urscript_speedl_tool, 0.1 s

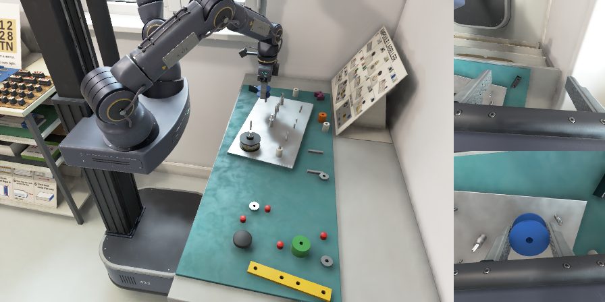R 138 615 1050, -1 100 0, 20 0 98, 51. L -26 432 1271, 0 100 0, 16 0 99, 110. Base. Camera 714, 0 66 75, 100 0 0

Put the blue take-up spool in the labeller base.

speedl(in_tool([-0.017, 0.132, 0.034, 0.00, 0.00, 0.00]), a=5) # right
rq_move(161) # right
speedl(in_tool([0.000, 0.000, 0.000, 0.00, 0.00, 0.00]), a=5) # left
rq_move(0) # left
set_base([0.000, 0.000, 0.00])
